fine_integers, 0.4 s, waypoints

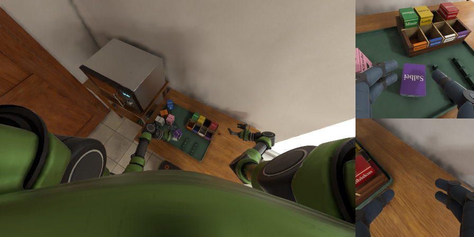R 455 -402 104, 66 30 -69, 42 -91 1, 66, tips 0 -42 145, 12 41 146, -12 41 146. L 379 37 116, 48 -58 -66, -77 -63 0, 55, tips 0 37 145, 12 -36 147, -12 -36 147. Base. Head 5 66. Camera 91 4 1017, 40 4 -91, 9 -100 0
45452,-40243,10446,-26837,-5883,-11500,6617,0,-4238,14540,1152,4108,14630,-1151,4070,14627,37860,3652,11583,23255,-11019,10612,5536,0,3661,14535,1151,-3583,14652,-1151,-3587,14653,0,0,0,874,11515

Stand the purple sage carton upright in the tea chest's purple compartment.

45459,-40252,10428,-26835,-5882,-11499,6661,0,-4191,14544,1151,4142,14632,-1151,4034,14633,37906,3719,7507,23256,-11015,10612,5548,0,3687,14537,1152,-3618,14656,-1151,-3622,14658,-3,4,-1,868,11508
